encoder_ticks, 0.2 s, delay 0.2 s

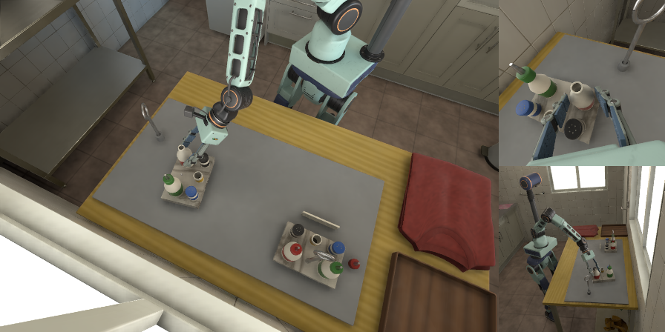R joints 22 44 30 109 -108 36 -61, 657 -69 94, 57 -30 -76, -46 -89 0, 61. Torso joints 421. Base. Camera 792 343 803, -32 -29 -90, -71 71 2
2299,2553,2393,3287,824,2454,1350,61,421,0,0,2048

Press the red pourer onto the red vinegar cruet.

2304,2448,2438,3338,945,2465,1279,40,420,0,0,2048
